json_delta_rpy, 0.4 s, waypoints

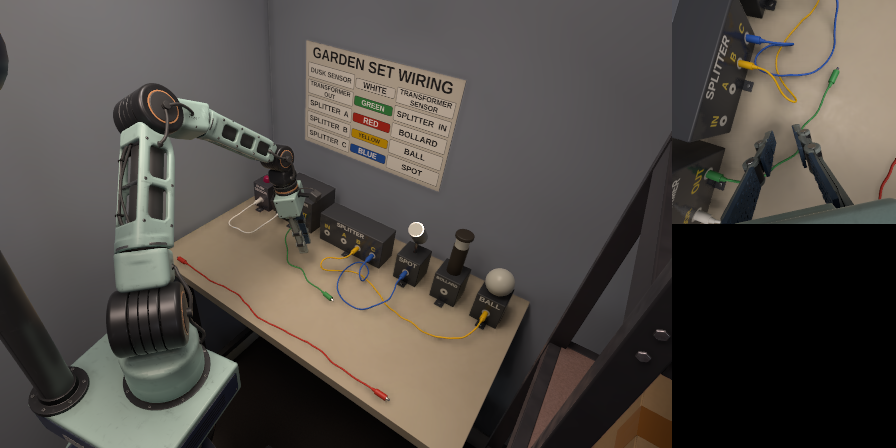R 566 0 84, 8 -24 -97, -95 -30 -1, 32. Base. Camera -257 -420 857, 74 29 -60, 40 -91 6

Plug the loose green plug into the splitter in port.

{"arm": {"position": {"x": -54.1, "y": -72.0, "z": -3.3}, "rotation": {"roll": 0.0, "pitch": 0.2, "yaw": -25.4}}}
